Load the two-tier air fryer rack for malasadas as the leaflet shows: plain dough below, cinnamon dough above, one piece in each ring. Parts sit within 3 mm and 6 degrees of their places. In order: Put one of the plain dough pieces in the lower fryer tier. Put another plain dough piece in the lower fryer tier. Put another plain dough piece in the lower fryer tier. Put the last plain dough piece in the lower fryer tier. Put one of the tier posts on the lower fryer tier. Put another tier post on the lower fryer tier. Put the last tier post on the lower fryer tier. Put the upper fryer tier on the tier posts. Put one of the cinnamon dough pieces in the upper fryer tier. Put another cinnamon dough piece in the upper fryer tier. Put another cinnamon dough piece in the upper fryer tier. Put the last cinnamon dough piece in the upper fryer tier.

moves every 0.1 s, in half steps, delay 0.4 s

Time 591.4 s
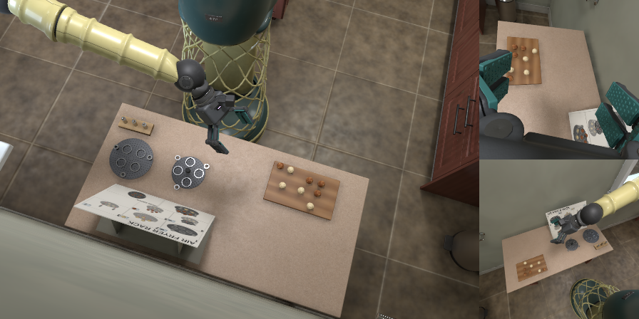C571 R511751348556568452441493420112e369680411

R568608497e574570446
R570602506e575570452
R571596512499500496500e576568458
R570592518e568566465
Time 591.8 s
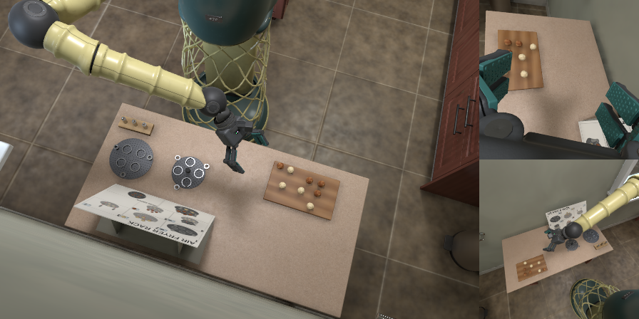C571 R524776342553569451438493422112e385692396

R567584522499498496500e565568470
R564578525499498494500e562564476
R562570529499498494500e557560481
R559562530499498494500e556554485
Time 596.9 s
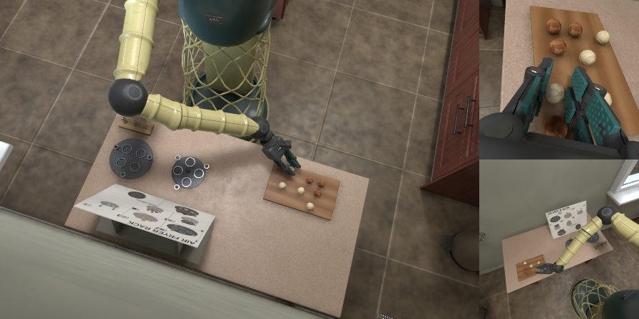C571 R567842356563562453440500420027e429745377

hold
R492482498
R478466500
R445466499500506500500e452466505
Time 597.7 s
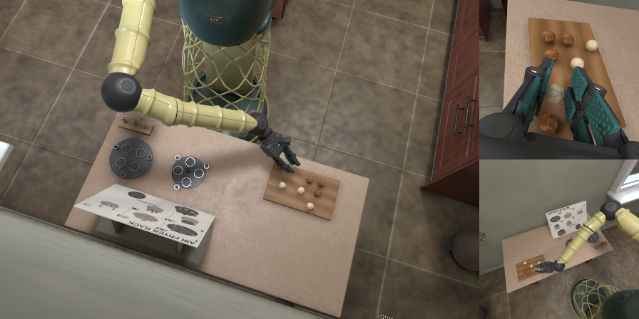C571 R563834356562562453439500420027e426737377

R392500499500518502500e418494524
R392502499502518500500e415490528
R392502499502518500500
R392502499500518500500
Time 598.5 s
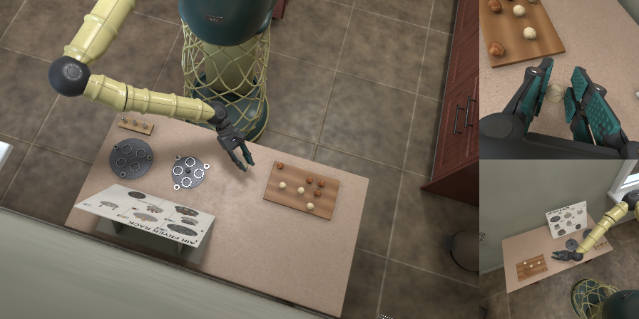C571 R517831356548563439421500439027e389734387

R392502499500518502500e427490550
R392502499500518502500e426494554
R392502499502520500500
R392500499502520500500
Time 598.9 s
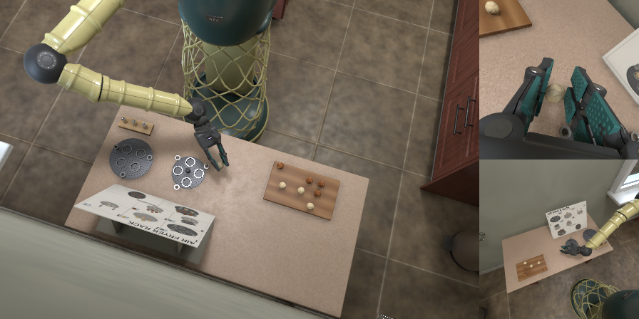C571 R493831356539563433413501450027e370734397

R392500499500518502500
R392502499500518502500
R392502499500518500500
R392502499502518500500
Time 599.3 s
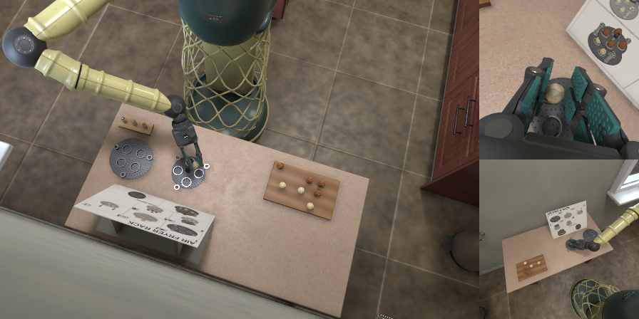C571 R469831356529564429407501463027e353732409

R392500499502518500500
R394504499500518502500
R394510499500518502500
R398516500502518500500
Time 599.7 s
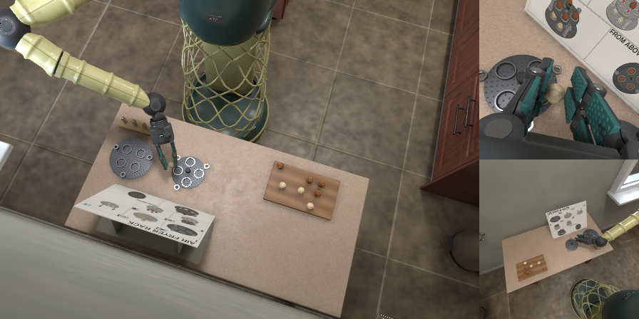C571 R445832355519564426403500475027e338731425

R408522500502516500500
R437530499500512500500
R467532500500510500500
R488520500
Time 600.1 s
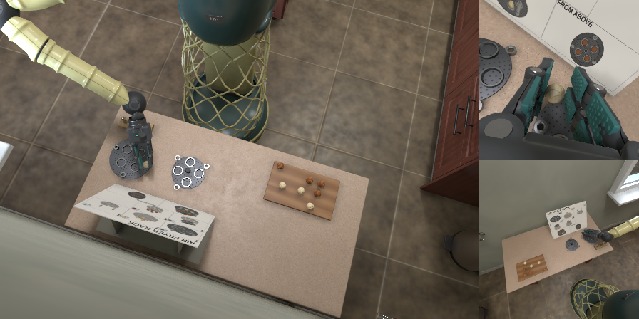C571 R421833355509564424401500488027e327730441

hold
hold
hold
hold
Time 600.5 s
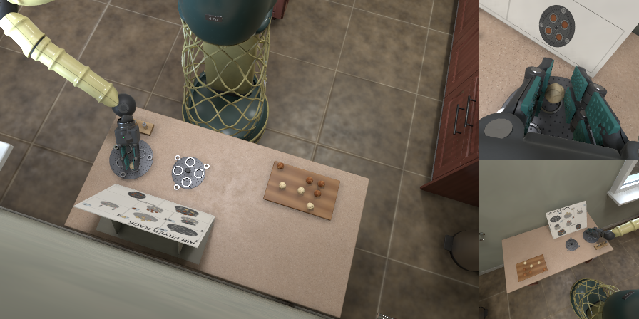C571 R409839355503565424400501497027e323733449

hold
hold
R502498498
hold
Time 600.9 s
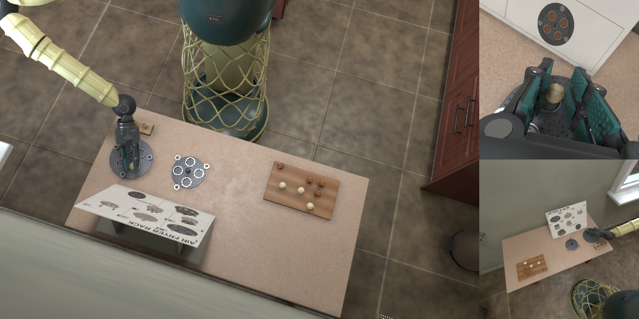C571 R409840355502565424400500497027e323734449

hold
R502500500
hold
R503506505
R502516509
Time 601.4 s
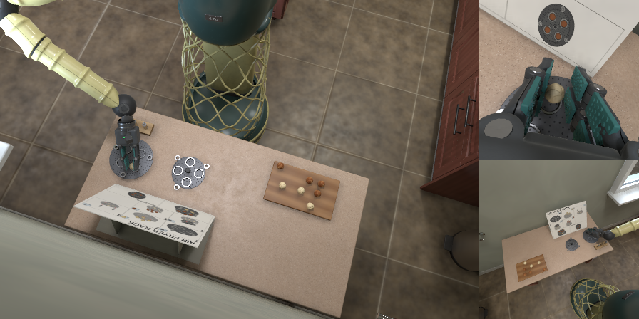C571 R409839355502565424400500497027e323734448

R502524509
R501526504
R502520502
hold
hold
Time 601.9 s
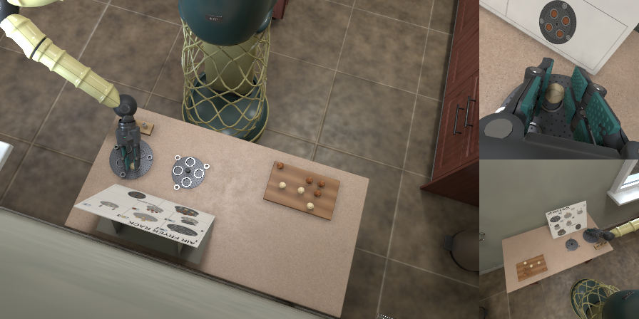C571 R410841356502565424400500497027e323735448

R500500498500500500508
hold
R502500500
hold
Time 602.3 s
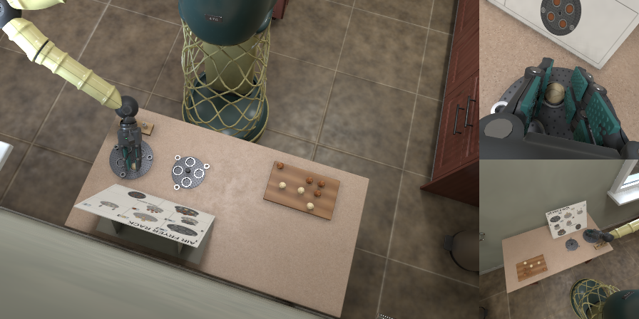C571 R410845356502565424400500497027e324737447

hold
hold
R500478498
R507456497
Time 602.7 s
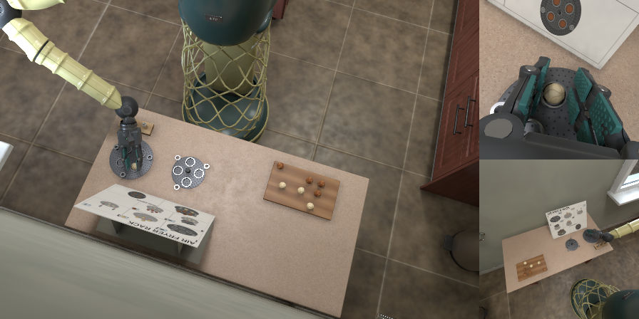C571 R410845356502565424400501497035e324738447

R533442497500498502500
R562440494500496502507
R588456489500494500500
R601472486500490500500
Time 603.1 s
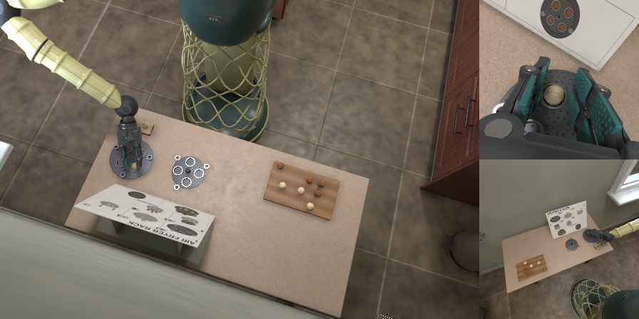C571 R410842356502565424400500497035e323737448

R607486487500488500500
R608494489498488500500
R608498489498490500500
R608498489498490500500e570504418
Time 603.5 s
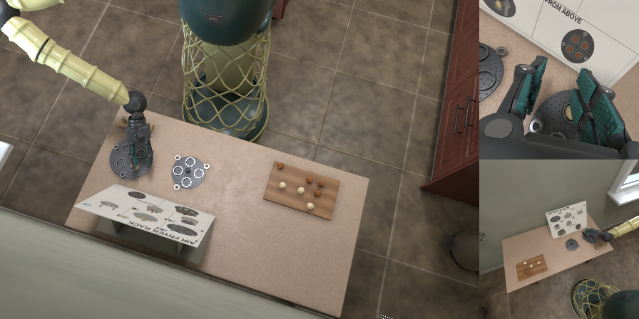C571 R425832355505565424400500493042e327731441

R608498489498488500500e570506424
R608498489500488500500e571510431
R606500489500488500500e572512435
R606498489498488498500e576506438
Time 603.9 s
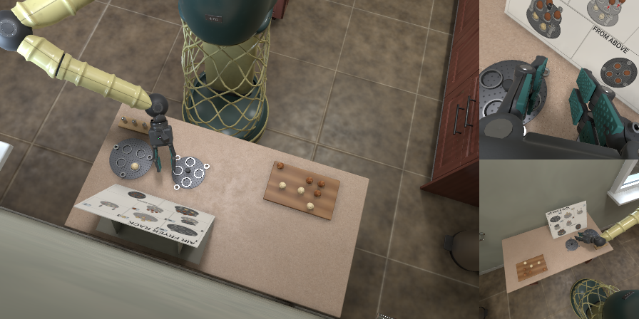C571 R448830352511564424401500485042e340732423

R606500489498490498500e579508441
R606498489498490500500e581512445
R608498489500488500500
R606500491500488500500
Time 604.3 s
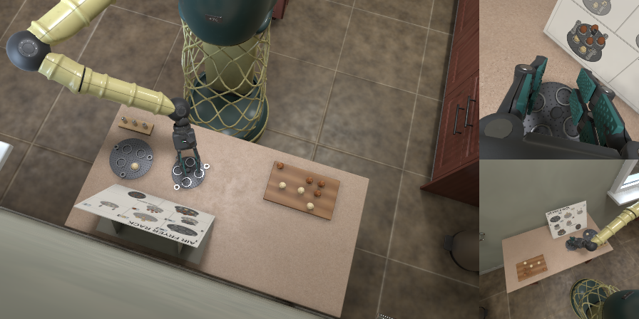C571 R471830349518564425403500476042e356733407

R607494487498488500500
R606500491498488500500
R606500491498488500500
R606500491500488498500
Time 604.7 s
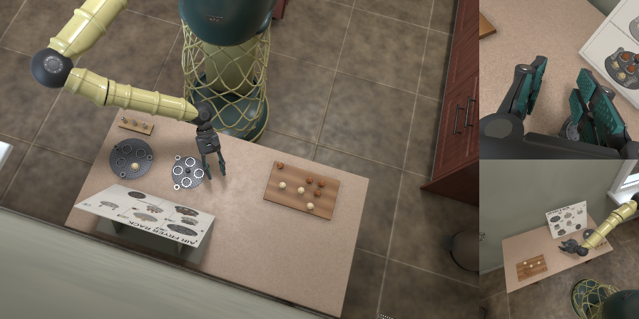C571 R495830347524563426405500469042e374736394

R606500489500490498500
R606498489498490500500
R606502491498488500500e586506479
R604506490498488500500e585508483
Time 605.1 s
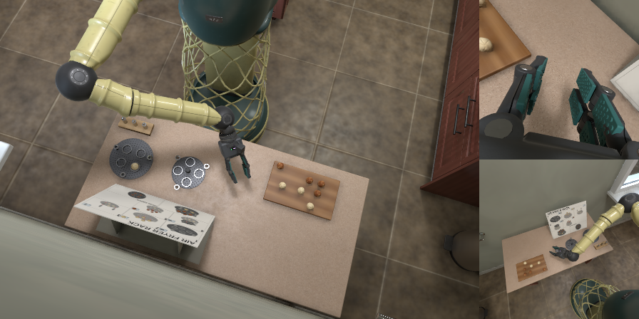C571 R518830344530562428408500461042e392738385

R598514489498490498500e584514486
R587524491500490498500e571526492
R560528496500492500500e552526496
R531528498500494500500
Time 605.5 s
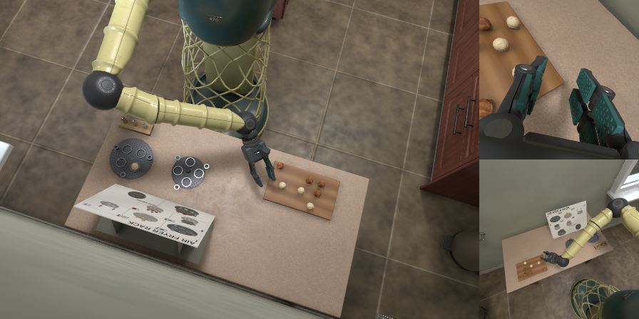C571 R541831341536562430412500453042e412740380

R510518500
hold
R500500500
hold
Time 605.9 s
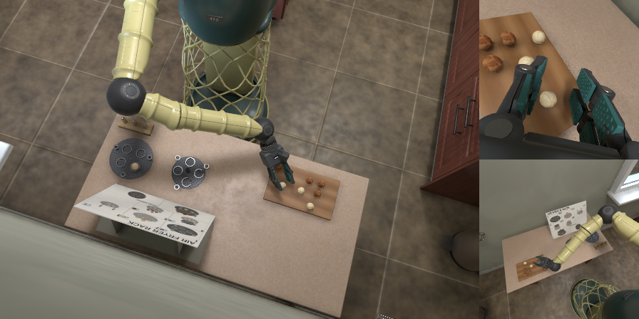C571 R558836340541562433415500448042e428744378

R500504500
R498516502
R498528502
R498532502
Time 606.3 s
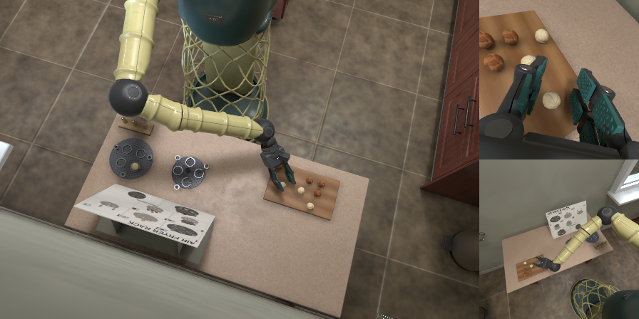C571 R559837340542562433415500447042e429746378

R500528502
R500516502
hold
R500500500
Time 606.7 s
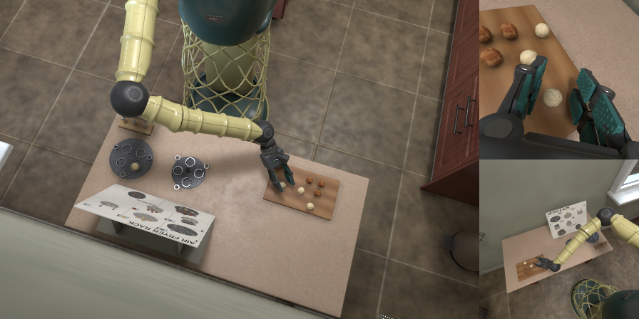C571 R558842340541562433415500447042e429748378

R500500500500500500484
hold
hold
hold
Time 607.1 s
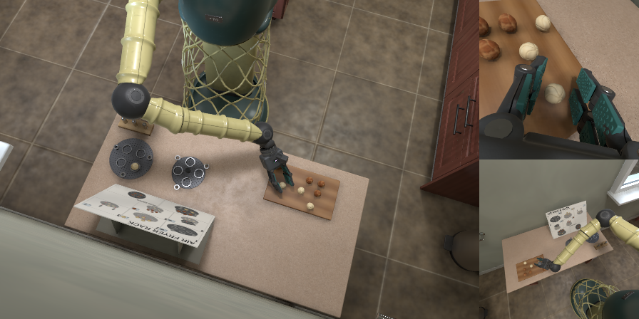C571 R558845340542562433415500447042e429751378

hold
hold
hold
hold
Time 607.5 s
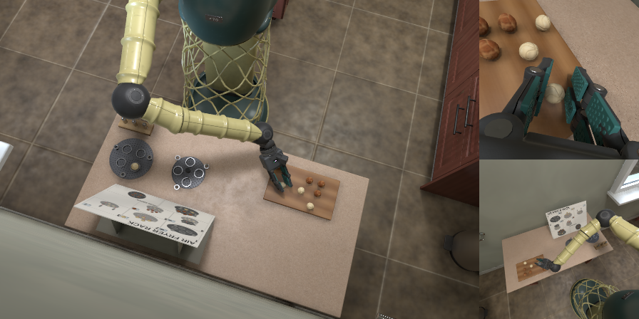C571 R558845340542562433415500447027e429752378

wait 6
R500500502
hold
hold
hold
R500486500
R500474500
R500470500
R500474500
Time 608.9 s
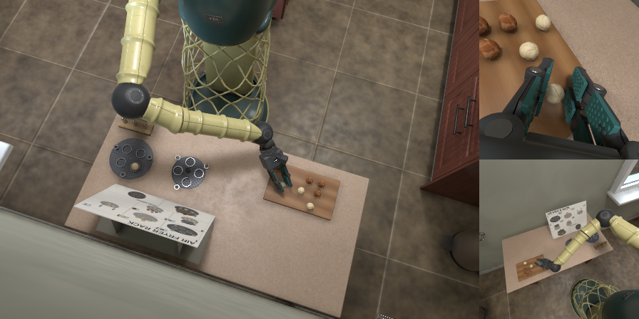C571 R558845340542562433415500447027e429752378

R500484500
hold
hold
R492484500
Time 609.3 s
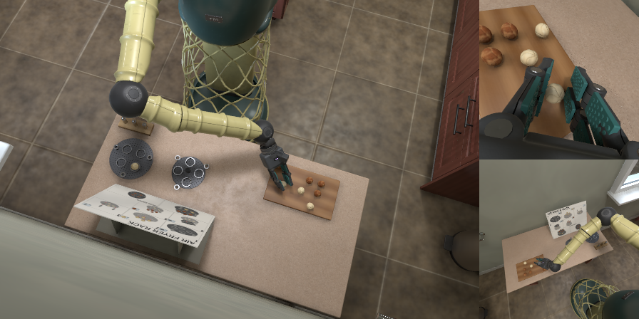C571 R558840340542562433415500447027e429748378

R477468502
R448466506500504500500
R418476512500508500500
R402484511500510500500e420480512
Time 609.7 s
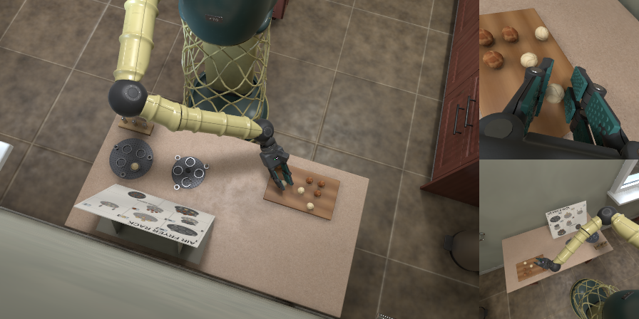C571 R558838340542562433415500447027e428747378

R396492512500512500500e417482516
R396498512500512500500
R396502512500512500500
R396502512502512502500
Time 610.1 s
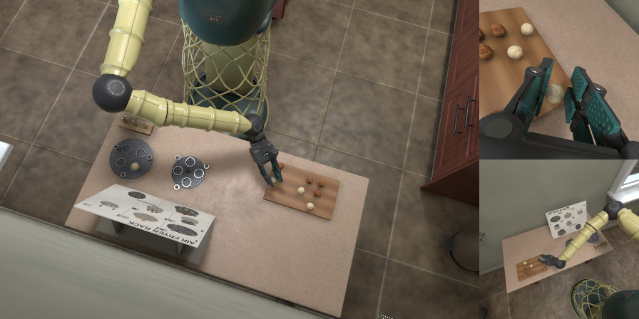C571 R544832342539562432413500451027e418742379

R395502513502512502500
R396500512500512500500
R396502512500512500500
R396502512502512500500e423488539
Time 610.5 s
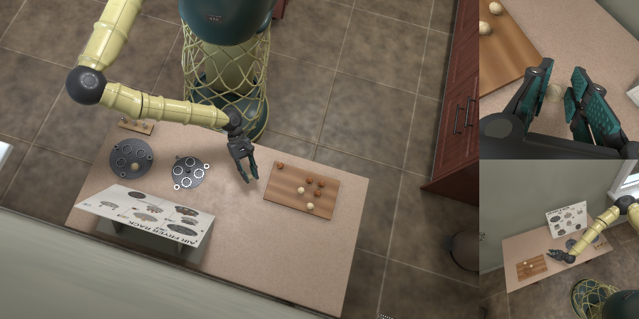C571 R522831345533562429409500458027e399739383

R396500512502512500500
R396500512500512502500
R395502513500512502500
R395502513502512500500
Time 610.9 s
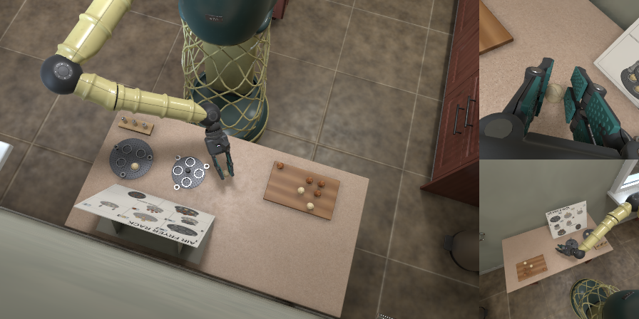C571 R499831348527562426406500466027e380738391

R396500512502512500500
R396500512500514502500
R397502514500512502500
R398502512502512500500
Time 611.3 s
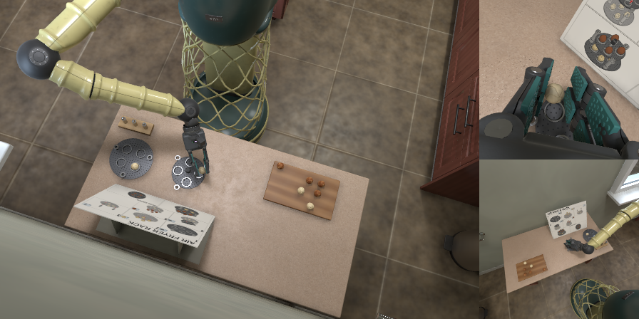C571 R475831350520563425403500475027e363736402

R396500512502512500500
R395500513500512500500
R395500513500512500500
R396502512502512500500
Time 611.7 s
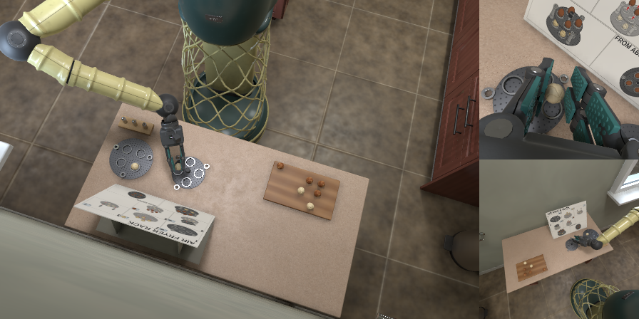C571 R452831353513563423401500484027e346734416

R398502512502512502500
R398504512500512502500
R398508512500512500500
R402516513500512500500
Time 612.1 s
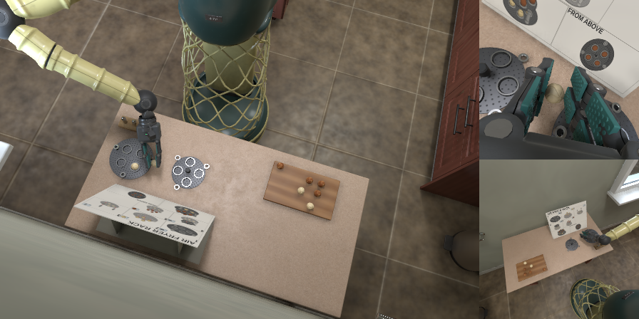C571 R429832356506564423400500492027e332732433

R414524511500510500500
R442528507502508500500
R469528504502506500500
R489518502500504502500
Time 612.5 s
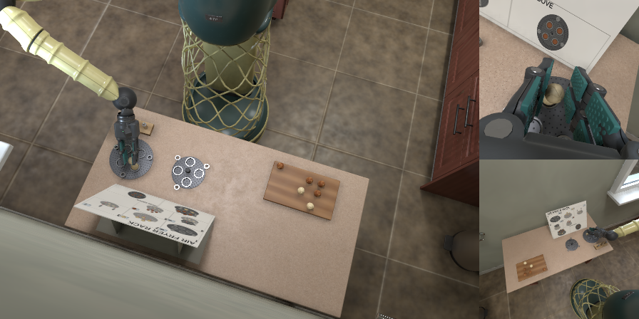C571 R407833359499564423400500501027e321731452

hold
hold
hold
R502500500
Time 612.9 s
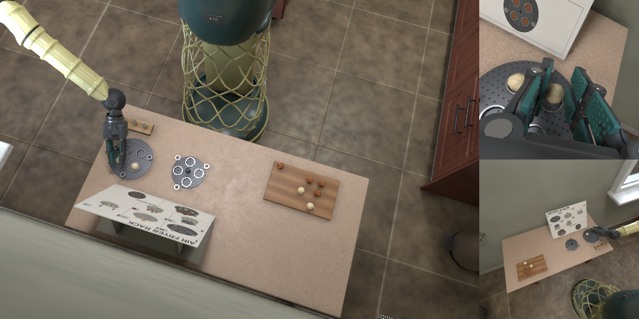C571 R395839360495564424400500507027e317733461

hold
R504500501
hold
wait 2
R500510500
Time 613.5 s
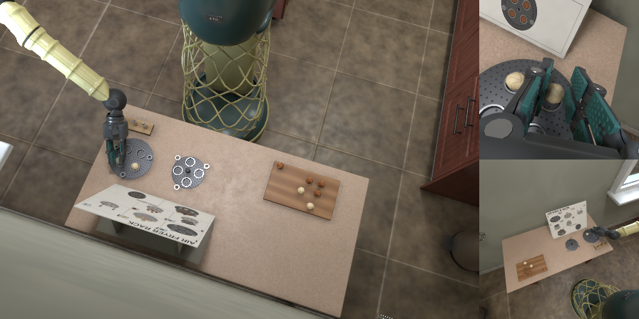C571 R395839360494564423400500507027e318734460

R498522502
R498528502
R500524500
R502514500
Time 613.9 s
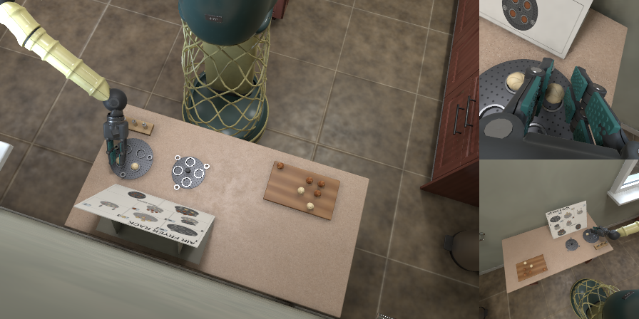C571 R396840360494564423400500507027e318734460

hold
hold
hold
hold
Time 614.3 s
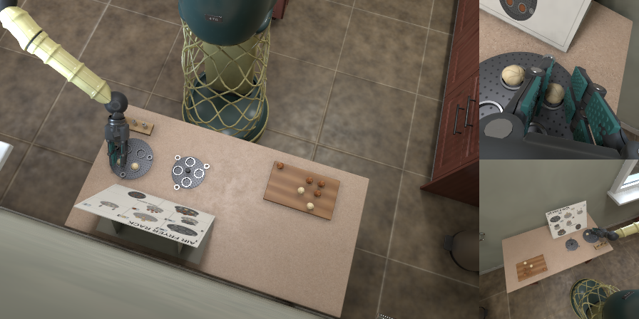C571 R395845360494564423400500507027e318737459

hold
hold
R500498500
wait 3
R502498500500500500508
hold
hold
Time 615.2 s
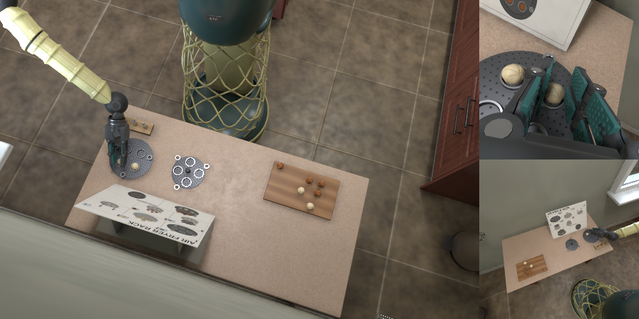C571 R395845360494564423400500507027e318737458

R500500500
hold
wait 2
R506478499
R515456497
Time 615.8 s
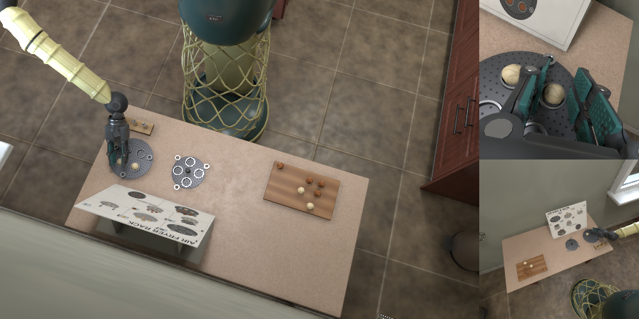C571 R395845360494564423400500507035e318737459

R546450493500496500500
R580456488500490500507
R603470484500486500500
R609482483500486500500
R611492486498484500500
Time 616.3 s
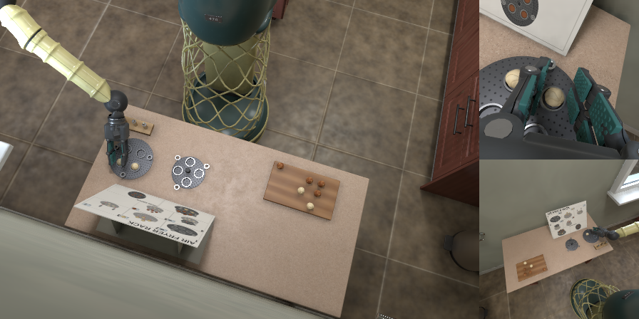C571 R396841360494564423400500507035e318735459

R611494486498484500500
R613496486500484500500e557502411
R613498486500484500500e563500413
R613498484498484500500
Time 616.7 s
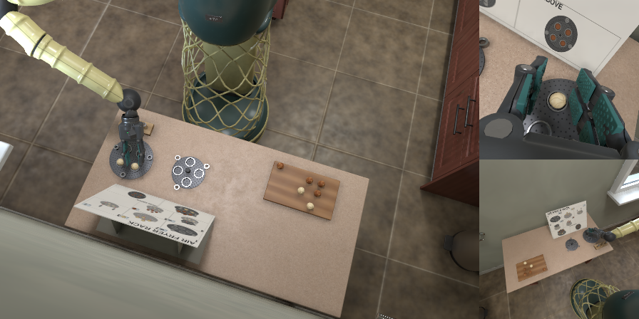C571 R416834357501564423400500498042e325732445

R611496486498484500500
R609496485498484498500
R609496485500484498500
R611498486500484500500
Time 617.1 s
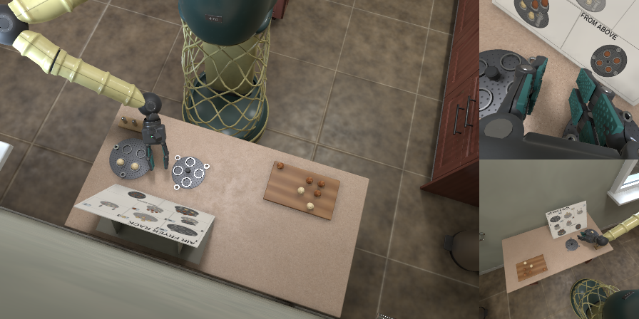C571 R440833354510563423401500486042e337733426

R611498486498484500500
R611496486498484500500
R609496487500484500500
R611496486500484498500e580496449
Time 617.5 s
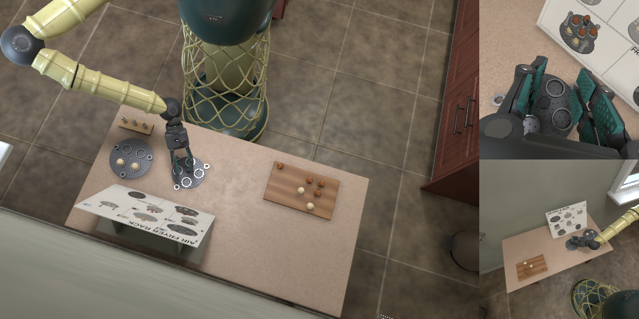C571 R465832350520563425403500475042e352734410

R611496486498484498500
R611496486498484500500
R611496488498484500500
R609496485498484500500
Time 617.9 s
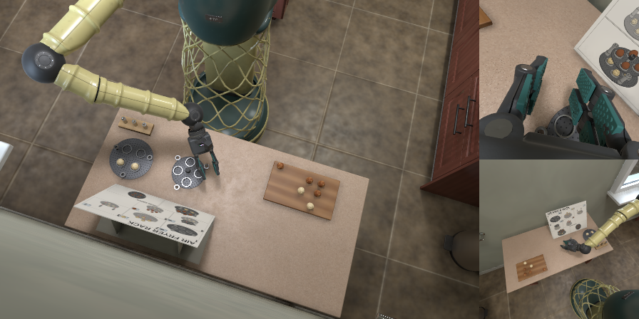C571 R489832347528562427407500463042e369736397

R609498487500484500500
R609496487500484498500e583496472
R609496485498482498500e589496475
R609496485498482500500e586498479
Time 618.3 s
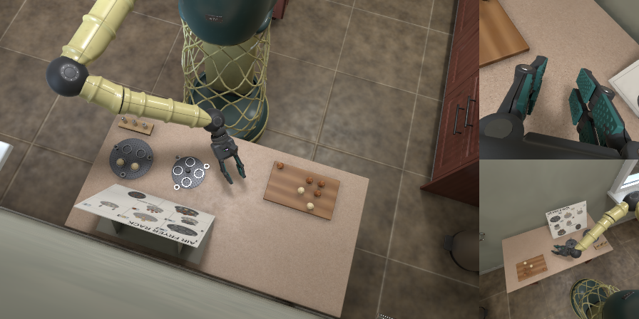C571 R513831344537561430412500453042e388736387

R609496485500484500500e585502483
R609500487500484498500e591506486
R607504485498484498500e588506489
R603512486498486500500
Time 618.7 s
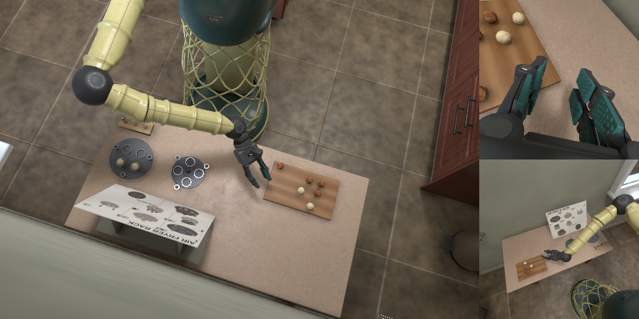C571 R538831340546561435418500442042e407736380

R592520488500486500500
R565528493500488500500
R533530497498492498500
R511518498
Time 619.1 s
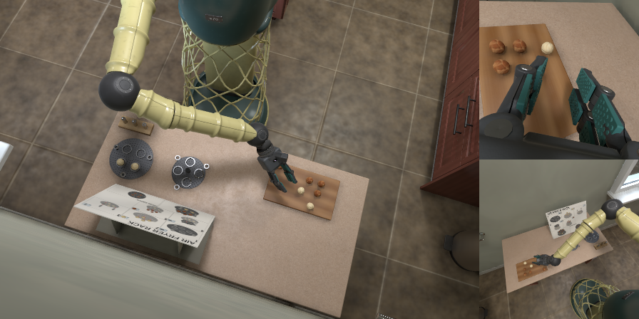C571 R562831337554560441426500433042e427736377

hold
hold
hold
hold
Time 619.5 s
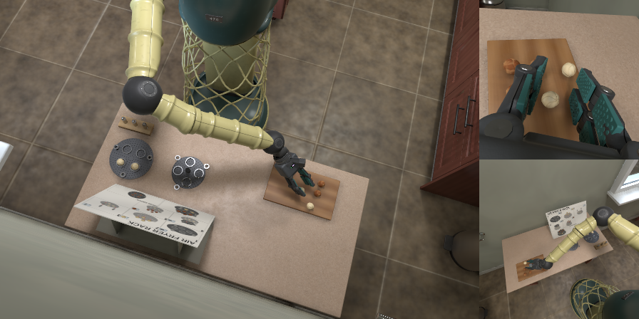C571 R577836335559560446432500427042e440741377

R498502500
R496502499
R496502499
hold
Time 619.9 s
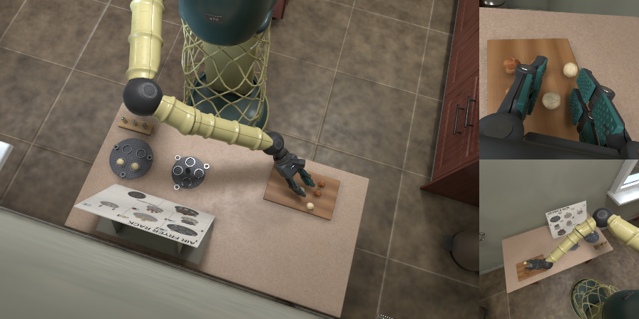C571 R577837335559560446432500426042e440743377

hold
hold
R502514502
R502530502
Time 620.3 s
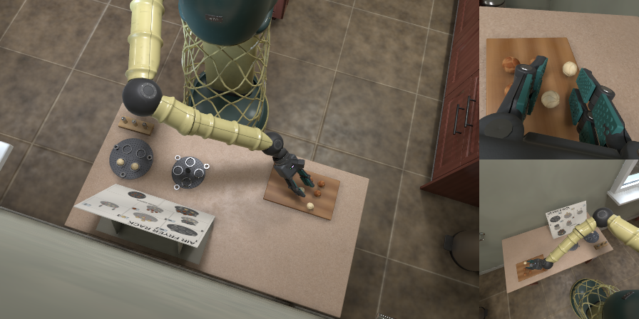C571 R577838335559560446432500426042e440743377

R500534502
R500528500
R500514500
hold
